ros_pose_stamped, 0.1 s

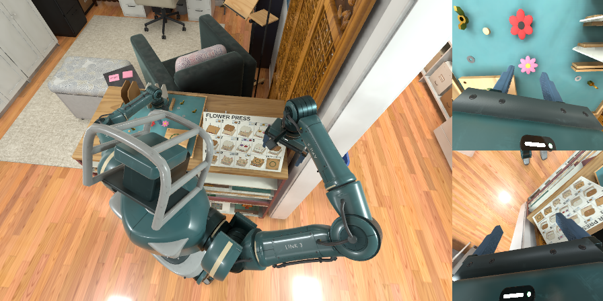R 373 -187 1321, 0 0 -100, 0 100 0, 110. L 431 523 923, 0 0 -100, 97 24 0, 54. Base. Camera -45 -256 1952, 43 30 -85, 59 -81 1
right_pose: {position: {x: 0.3726, y: -0.1865, z: 1.3214}, orientation: {x: 0.000, y: 1.000, z: 0.001, w: 0.000}}
right_gripper: {position: 0.1100}
left_pose: {position: {x: 0.4311, y: 0.5227, z: 0.9229}, orientation: {x: 0.618, y: 0.786, z: 0.002, w: 0.001}}
left_gripper: {position: 0.0539}
base: {forward: 0.0000, left: 0.0000, turn_left: 0.000}

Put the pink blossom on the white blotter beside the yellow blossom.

right_pose: {position: {x: 0.3726, y: -0.1867, z: 1.3215}, orientation: {x: 0.000, y: 1.000, z: 0.000, w: 0.000}}
left_pose: {position: {x: 0.4310, y: 0.5232, z: 0.9221}, orientation: {x: 0.619, y: 0.785, z: 0.002, w: 0.003}}
